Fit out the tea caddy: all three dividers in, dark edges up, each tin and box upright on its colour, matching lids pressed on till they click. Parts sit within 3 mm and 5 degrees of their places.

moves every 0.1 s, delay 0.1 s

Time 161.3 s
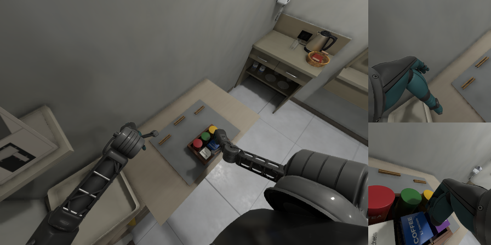C562 R551705335492596528500472596000t521544580i518548625m506543574r490540566e623627249 L448642309500600501555500416096t515512623i521394624m504394625r487393622e414605209

R500505500
R501503500
R502501500
hold
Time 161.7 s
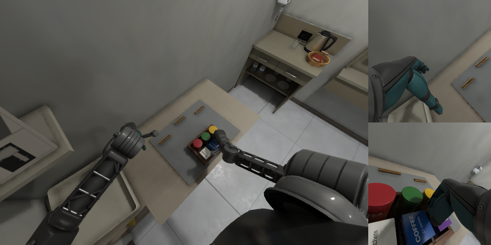C562 R552707335492596527500472596000t521544580i518548625m506543574r490540566e622627249 L448642309500600501555500416096t515512623i521394624m504394625r487393622e414605209

R502500500
hold
hold
hold
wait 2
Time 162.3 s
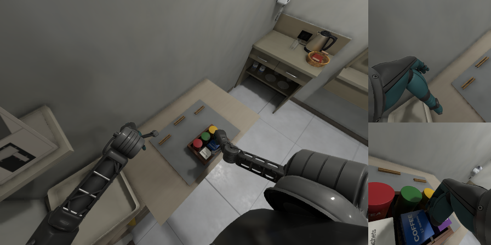C562 R552707335492596527500472596000t521544580i518548625m506543574r490540566e622627249 L448642309500600501555500416096t515512623i521394624m504394625r487393622e414605209

R500490499
R499480497
R492481485e505494493
R484488472e498499485
